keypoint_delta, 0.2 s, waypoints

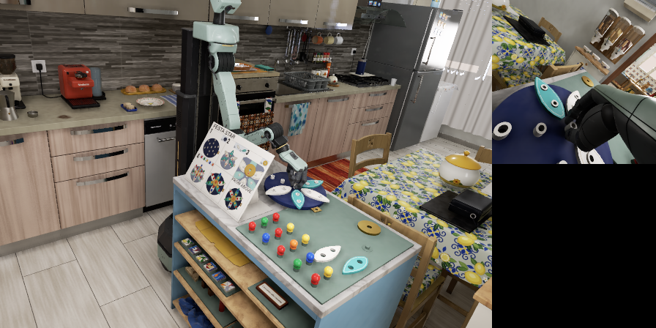R 311 753 1429, 7 100 -4, 82 -8 -57, 5, tips 20 43 148, 33 67 150, 8 66 150, -13 50 69. Base. Camera 812, 5 43 90, 99 -11 0

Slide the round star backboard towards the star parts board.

R500494500504500497496501503t504532486i495482493m499486492r500501498 B500500500
